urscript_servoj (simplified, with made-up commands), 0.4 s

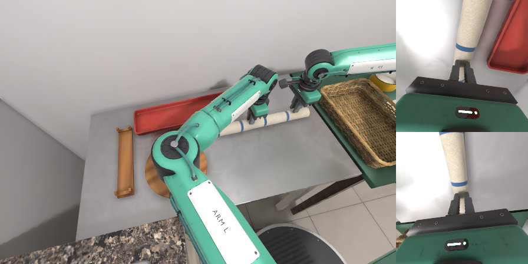R joints 99 38 -107 97 -85 77 -25, 609 -186 862, 0 0 -100, 99 -13 0, 12. L joints 89 14 -95 79 90 -84 -32, 637 -4 853, 0 0 -100, 99 -14 0, 12. Torso joints 545. Camera 273 323 1477, 53 -15 -84, -37 -93 -7
right: servoj([1.7295, 0.6613, -1.8744, 1.6999, -1.4795, 1.3510, -0.4293])
right: rq_move(226)
left: servoj([1.5594, 0.2382, -1.6631, 1.3875, 1.5731, -1.4707, -0.5578])
left: rq_move(226)
set_torso([0.545])

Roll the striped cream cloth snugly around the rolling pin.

right: servoj([1.7031, 0.6718, -1.8765, 1.6463, -1.4899, 1.3408, -0.4893])
left: servoj([1.5496, 0.1400, -1.6465, 1.1684, 1.5827, -1.4898, -0.6797])
left: rq_move(134)
set_torso([0.547])
